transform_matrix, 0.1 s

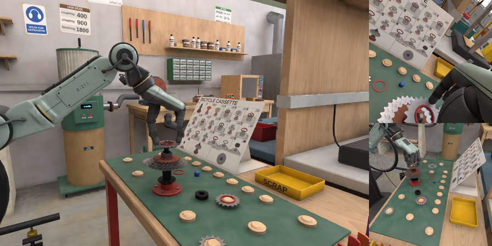R 599 53 169, 0 0 -100, 100 9 0, 32, tips 19 22 149, 20 92 150, 8 53 76, -13 51 68. Base. Camera 456 -625 340, 27 95 -18, 96 -28 0
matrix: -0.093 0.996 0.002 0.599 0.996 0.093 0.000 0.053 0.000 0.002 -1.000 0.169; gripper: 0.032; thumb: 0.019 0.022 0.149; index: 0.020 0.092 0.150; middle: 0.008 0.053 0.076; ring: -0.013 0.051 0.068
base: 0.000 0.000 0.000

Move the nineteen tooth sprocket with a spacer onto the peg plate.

matrix: -0.094 0.996 -0.001 0.602 0.996 0.094 0.001 0.024 0.001 -0.001 -1.000 0.181; gripper: 0.016; thumb: 0.021 0.041 0.145; index: 0.022 0.072 0.147
